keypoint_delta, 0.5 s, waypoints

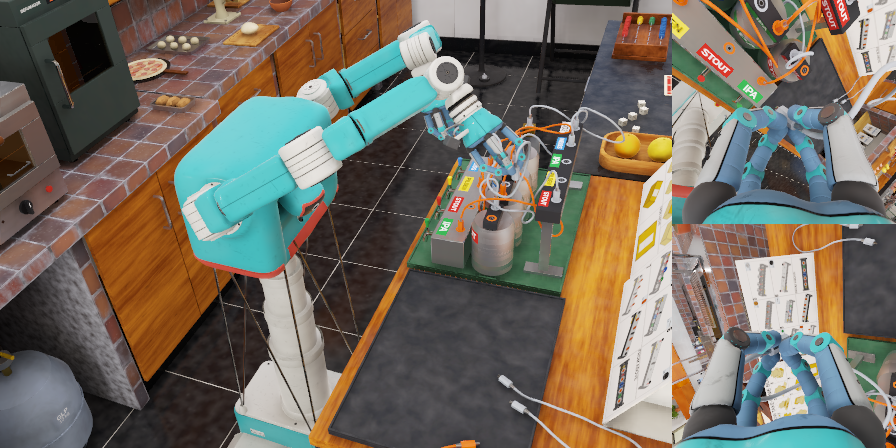R 250 706 1079, 52 70 -50, 6 55 83, 5, tips 0 -13 121, 3 0 115, 0 6 116, -15 0 121. L 183 808 1397, 29 88 -37, 89 -39 -23, 5, tips 0 14 122, 5 0 117, 0 -4 116, -14 0 122. Base. Camera 1138, -7 59 80, 99 11 0

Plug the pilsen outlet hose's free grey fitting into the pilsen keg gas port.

R500500500501503504500497495t499524482i472500470m500470470r541502451 L500500500495503500505499498t500467472i469500467m500531467r542500455 B499499507
